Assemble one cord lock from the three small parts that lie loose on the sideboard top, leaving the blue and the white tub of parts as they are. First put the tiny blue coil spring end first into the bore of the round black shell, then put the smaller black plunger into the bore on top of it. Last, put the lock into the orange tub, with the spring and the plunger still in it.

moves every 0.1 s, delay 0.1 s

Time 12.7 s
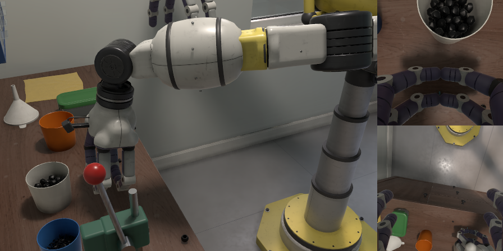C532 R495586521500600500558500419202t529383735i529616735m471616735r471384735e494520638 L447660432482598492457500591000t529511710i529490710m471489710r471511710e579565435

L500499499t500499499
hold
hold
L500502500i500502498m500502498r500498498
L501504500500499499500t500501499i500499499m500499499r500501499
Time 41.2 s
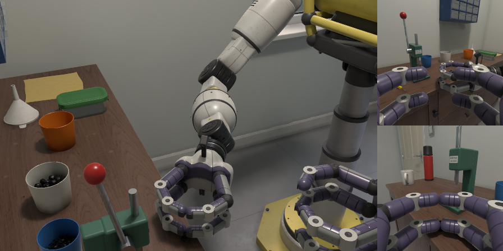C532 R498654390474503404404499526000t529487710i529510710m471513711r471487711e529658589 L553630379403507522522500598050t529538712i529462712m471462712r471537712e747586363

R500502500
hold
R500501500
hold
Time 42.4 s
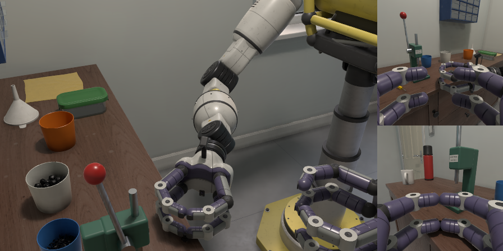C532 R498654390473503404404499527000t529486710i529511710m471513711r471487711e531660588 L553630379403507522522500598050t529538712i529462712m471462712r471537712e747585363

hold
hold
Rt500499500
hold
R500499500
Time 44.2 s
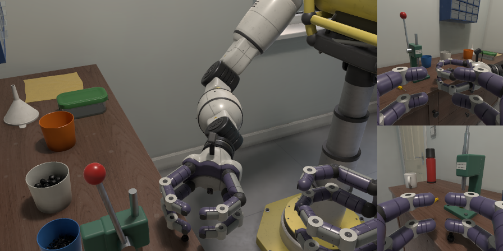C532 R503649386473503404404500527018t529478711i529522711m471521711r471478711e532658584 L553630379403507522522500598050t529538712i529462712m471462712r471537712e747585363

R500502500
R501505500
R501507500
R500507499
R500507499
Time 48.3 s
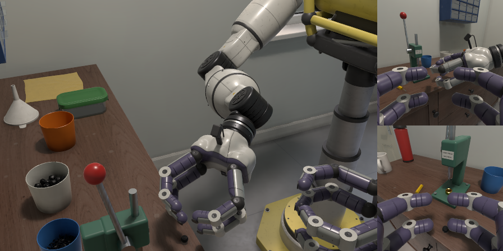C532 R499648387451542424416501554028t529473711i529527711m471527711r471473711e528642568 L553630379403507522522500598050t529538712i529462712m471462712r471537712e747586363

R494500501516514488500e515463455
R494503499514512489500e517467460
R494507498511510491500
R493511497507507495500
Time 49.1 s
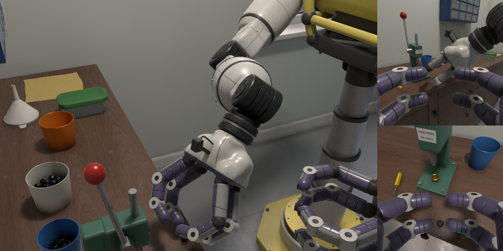C532 R494654387448569449430500571028t529473711i529527711m471527711r471473711e537623544 L553630379403507522522500598050t529538712i529462712m471462712r471537712e747586363

hold
R499504500499500500500
R499507500
R499510500
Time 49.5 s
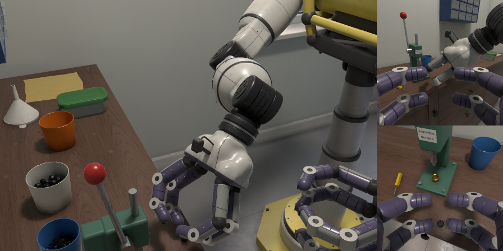C532 R494655387448568449430500571028t529473711i529527711m471527711r471473711e537624545 L553630379403507522522500598050t529538712i529462712m471462712r471537712e747585363

R500510499
R500511499
R500509500
R500507500
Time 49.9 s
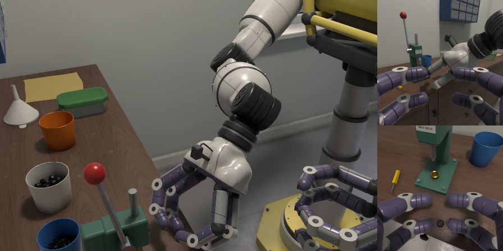C532 R494659387448568449430500572028t529473711i529527711m471527711r471473711e538626545 L553630379403507522522500598050t529538712i529462712m471462712r471537712e747585363

R500504500
R500502500
hold
Rt500508500i500494500m500495500r500506500
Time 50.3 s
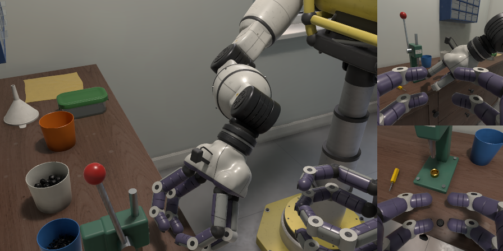C532 R494661387448568449430500571028t529473711i529527711m471527711r471473711e538627545 L553630379403507522522500598050t529538712i529462712m471462712r471537712e747585363

hold
Rm500495500
Rt500503500i500494500m500495500r500506500
Rt500502500i500494500m500495500r500505500
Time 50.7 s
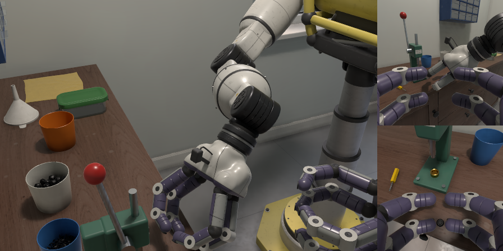C532 R494661387448568449430500571015t529481711i529521711m471522711r471479711e538627545 L553630379403507522522500598050t529538712i529462712m471462712r471537712e747585363

Rt500503500i500494500m500495500r500506500
Rt500504500i500494500m500499500r500501500
Rt500504499i500494499r500500499
Rt500504499i500494499m500500499r500500499
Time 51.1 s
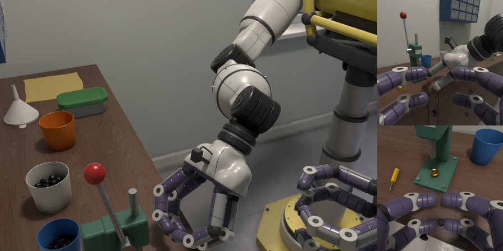C532 R494661387448568449430500571003t529485711i529513711m471519712r471483712e538627545 L553630379403507522522500598050t529538712i529462712m471462712r471537712e747585363

Rt500504500
Rt500504500i500498500
Rt500500499i500499500
Rt500500498i500497498m500497498r500503498
hold
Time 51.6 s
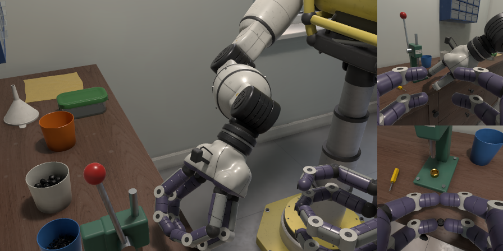C532 R494661387448568449430500571000t529487711i529510711m471519711r471482711e538627545 L553630379403507522522500598050t529538712i529462712m471462712r471537712e747585363

Ri500497498m500496498r500504498
Rm500497499r500503499
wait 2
R500499500
R500495500e496496501
R500486500500499500500e494491499
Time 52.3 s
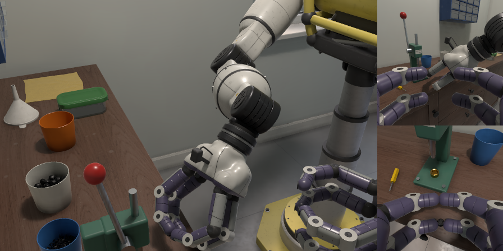C532 R494661387448568449430500571000t529487710i529509710m471519710r471483710e538627545 L553630379403507522522500598050t529538712i529462712m471462712r471537712e747585363

R500475500e494488498
R500466500e495484495
R498460501e494481494
R493455506e490480497
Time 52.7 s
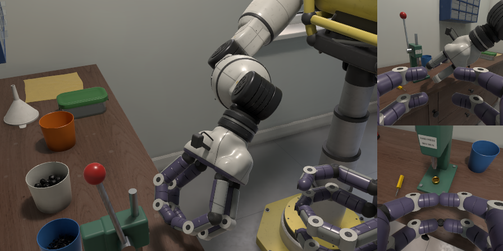C532 R494650387448567448429500571000t529487710i529509710m471519710r471483710e536623545 L553630379403507522522500598050t529538712i529462712m471462712r471537712e747585363

R486455513e485482503
R475465524e479490514
R467480532e475499523
R460492538e473506531
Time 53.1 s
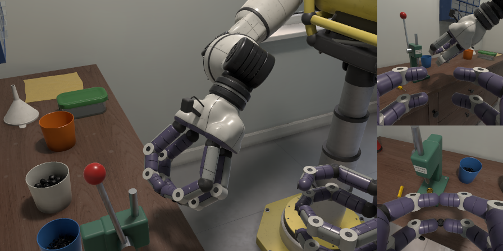C532 R487634393448568448429500571000t529487710i529509710m471519710r471483710e530616547 L553630379403507522522500598050t529538712i529462712m471462712r471537712e747585363

R459499539e474509533
R459501540e475509535
R460502539e477508534
R459502540e479508534
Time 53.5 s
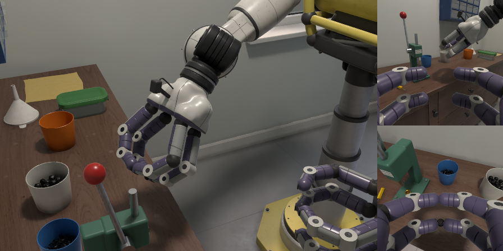C532 R471632409448567447429500570000t529487710i529509710m471519710r471483710e519620560 L553630379403507522522500598050t529538712i529462712m471462712r471537712e747585363

R459503540e480507534
R459502540e481505534
R459501540e482503533
R459501540e484503533
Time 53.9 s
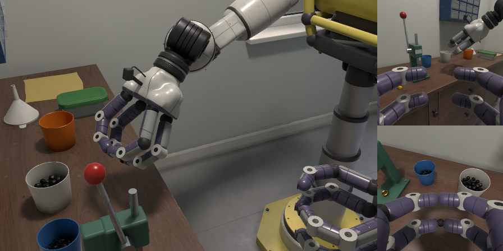C532 R455633425448568448429500571000t529487710i529509710m471519710r471483710e511623574 L553630379403507522522500598050t529538712i529462712m471462712r471537712e747585363

R460502539e485503532
R460501539e486501532
R460502540e487501533
R460500540e488500533
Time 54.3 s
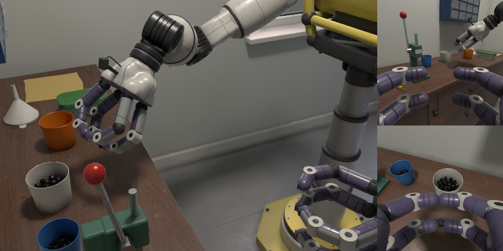C532 R438633441448568448429500571000t529487710i529509710m471519710r471483710e504624588 L553630379403507522522500598050t529538712i529462712m471462712r471537712e747586363

R461501540e489500531
R460500539e490499530
R461500539e490498529
R461500539e491497529
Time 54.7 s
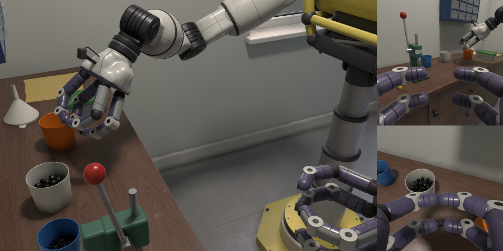C532 R422633457448568448429500571000t529487710i529509710m471519710r471483710e499624601 L553630379403507522522500598050t529538712i529462712m471462712r471537712e747585363

R460501540e492497528
R463501536e494497525
R467501533e495497522
R473501527e496497518
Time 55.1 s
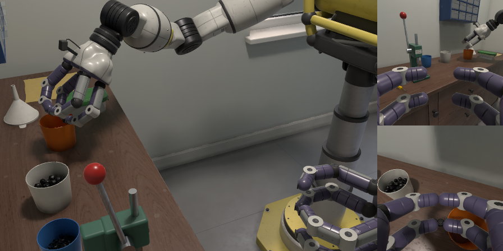C532 R406634472448568448429500570000t529487710i529509710m471519710r471483710e496623613 L553630379403507522522500598050t529538712i529462712m471462712r471537712e747585363

R476502524
R482505518
R488506512
R495504506
